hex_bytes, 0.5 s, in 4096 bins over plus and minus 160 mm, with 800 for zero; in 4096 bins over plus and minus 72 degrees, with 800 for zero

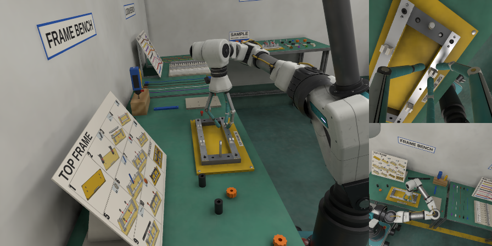R 125 476 888, 8 100 -2, 100 -8 4, 28, tips 0 -21 200, 18 10 199, -18 11 200. Base. Camera 510, -3 46 89, 100 7 0

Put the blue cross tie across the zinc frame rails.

84C7545D482E808891C238007B38008408258077BA820801800800800
